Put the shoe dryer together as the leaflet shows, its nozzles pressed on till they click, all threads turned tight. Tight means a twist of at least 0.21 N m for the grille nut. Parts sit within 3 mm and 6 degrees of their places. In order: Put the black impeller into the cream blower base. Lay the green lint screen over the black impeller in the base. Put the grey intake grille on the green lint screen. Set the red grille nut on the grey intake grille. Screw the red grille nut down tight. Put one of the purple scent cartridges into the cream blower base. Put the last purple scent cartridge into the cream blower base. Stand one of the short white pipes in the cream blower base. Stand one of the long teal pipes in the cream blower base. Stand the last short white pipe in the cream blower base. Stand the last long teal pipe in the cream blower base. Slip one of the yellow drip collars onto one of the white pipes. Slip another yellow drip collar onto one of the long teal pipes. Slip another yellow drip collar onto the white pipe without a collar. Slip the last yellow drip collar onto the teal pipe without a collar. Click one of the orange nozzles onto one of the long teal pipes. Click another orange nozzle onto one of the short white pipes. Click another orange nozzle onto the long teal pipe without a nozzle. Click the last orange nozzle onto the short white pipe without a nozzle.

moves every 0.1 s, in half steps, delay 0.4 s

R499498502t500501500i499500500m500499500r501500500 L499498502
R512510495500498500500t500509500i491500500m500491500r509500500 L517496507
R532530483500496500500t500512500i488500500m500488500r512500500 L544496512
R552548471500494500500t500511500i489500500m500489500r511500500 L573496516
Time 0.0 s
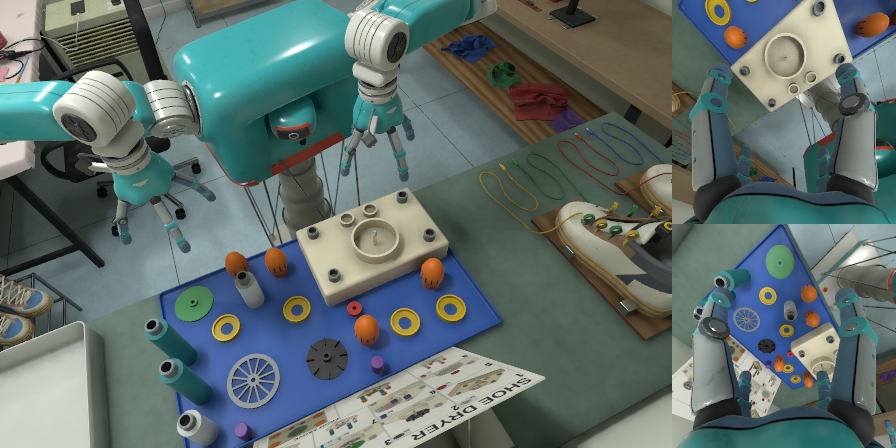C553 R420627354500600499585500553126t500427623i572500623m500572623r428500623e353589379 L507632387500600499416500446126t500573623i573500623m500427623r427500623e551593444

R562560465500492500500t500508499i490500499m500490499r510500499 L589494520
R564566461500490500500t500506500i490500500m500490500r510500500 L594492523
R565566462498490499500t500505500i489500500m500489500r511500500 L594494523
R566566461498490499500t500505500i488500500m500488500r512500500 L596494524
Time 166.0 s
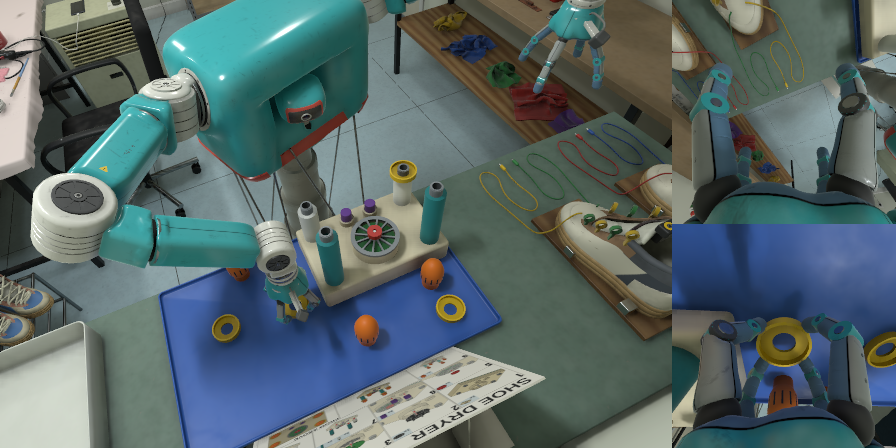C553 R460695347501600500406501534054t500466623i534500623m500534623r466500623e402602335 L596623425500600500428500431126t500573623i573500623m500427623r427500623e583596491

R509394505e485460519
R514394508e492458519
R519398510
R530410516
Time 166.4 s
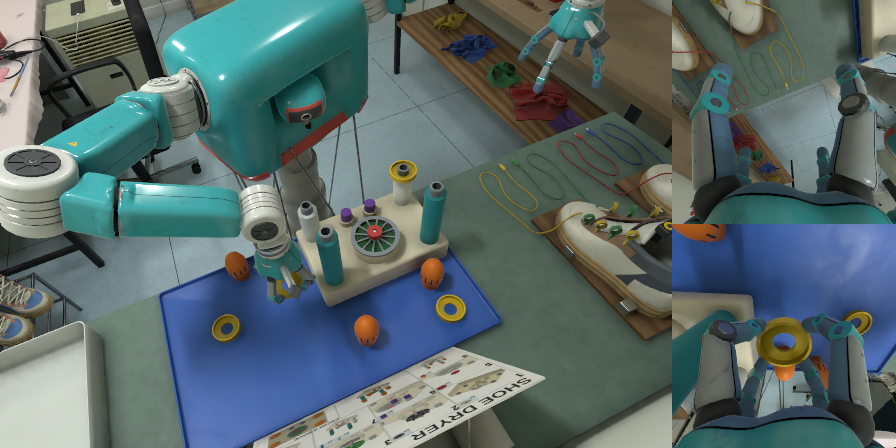C553 R461672348501600500406501534054t500466623i534500623m500534623r466500623e394592339 L596623425500600500428500431126t500573623i573500623m500427623r427500623e583596491

R542426523
R561454530
R572482536
R560506532e567488502
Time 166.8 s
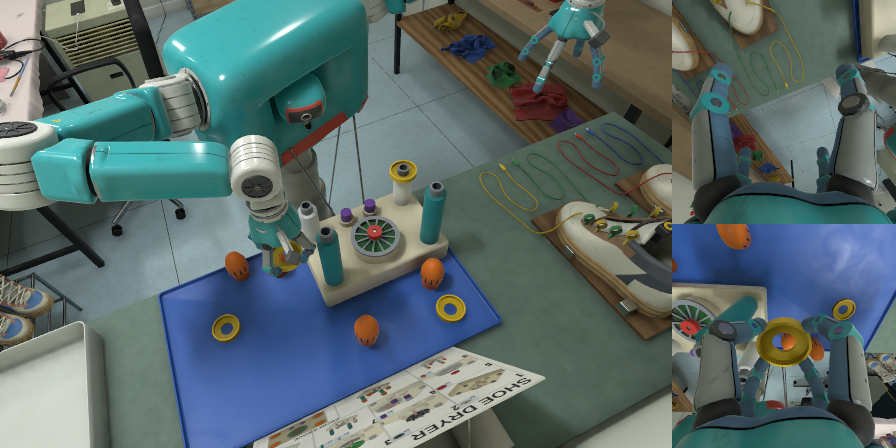C553 R465648350501600500406501534054t500466623i534500623m500534623r466500623e394582344 L596622425500600500428500431126t500573623i573500623m500427623r427500623e583596491

R540520523
R518514512
R504506505
hold
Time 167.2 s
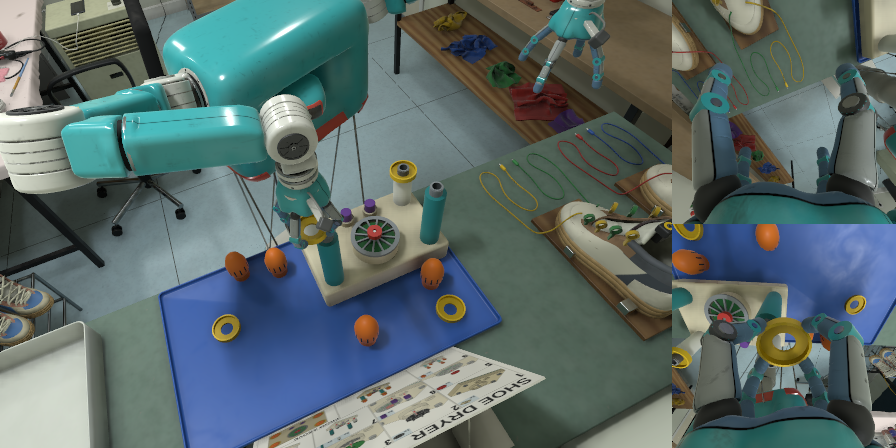C553 R478642357500600500406500534054t500466623i534500623m500534623r466500623e405579344 L596623425500600500428500431126t500573623i573500623m500427623r427500623e583596491

hold
hold
R499500502
R498504504
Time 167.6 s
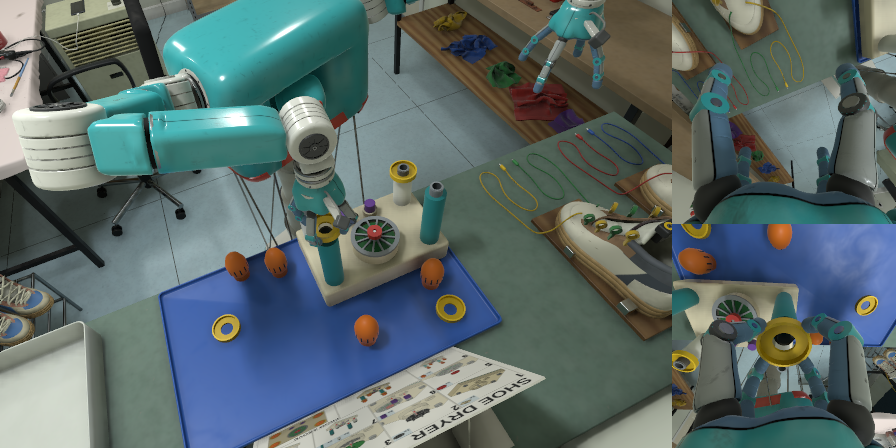C553 R482645359500600500406500534054t500466623i534500623m500534623r466500623e412578344 L596622425500600500428500431126t500573623i573500623m500427623r427500623e583597491

R496506503
R497508501
R499510502
R499512502
hold
R497500501
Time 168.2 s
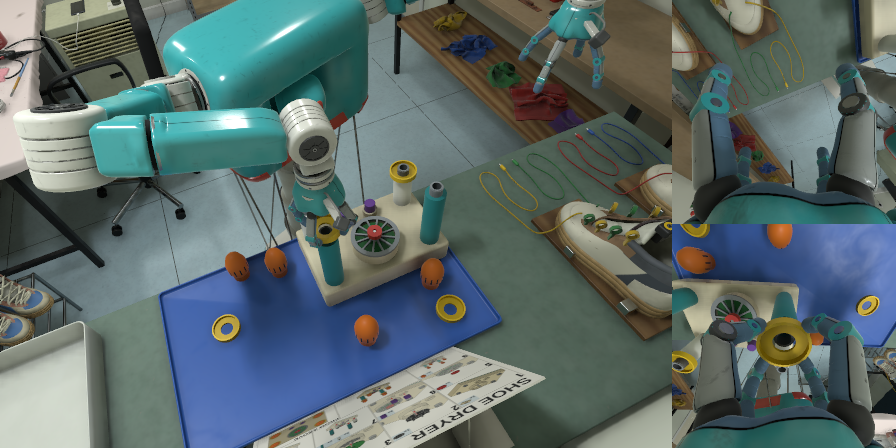C553 R482647359500600500406500534054t500466623i534500623m500534623r466500623e412579344 L596623425500600500428500431126t500573623i573500623m500427623r427500623e583597491

hold
R499498502
hold
hold
